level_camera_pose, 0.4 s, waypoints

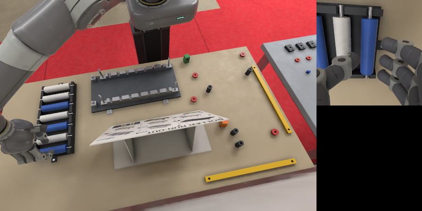R -478 652 146, 2 100 -6, 19 -6 -98, 31, tips 0 -28 176, 30 26 178, 0 27 178, -30 26 178. Base. Camera 1594, -3 90 44, 100 3 0
R381663287502600494519494402031t500500500i500500500m500500500r500500500 B500500500

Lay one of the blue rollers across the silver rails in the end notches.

R381675286501600493518493402031i500499500
